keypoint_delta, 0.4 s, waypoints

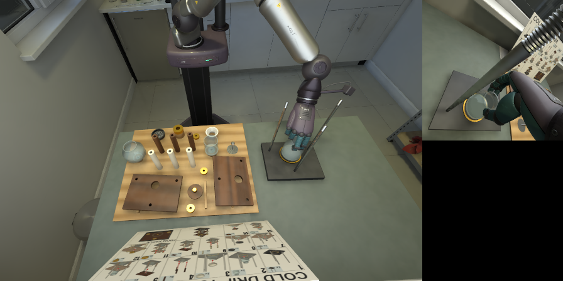R 270 551 375, 0 100 -1, -30 -1 -95, 34, tips 14 21 124, 24 70 126, 6 70 125, -10 43 56, -22 41 51. Base. Camera 662, -4 82 58, 100 5 0

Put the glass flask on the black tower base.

R500505500496500486505500514t503522494i498487497m500490496r500499500l500500500
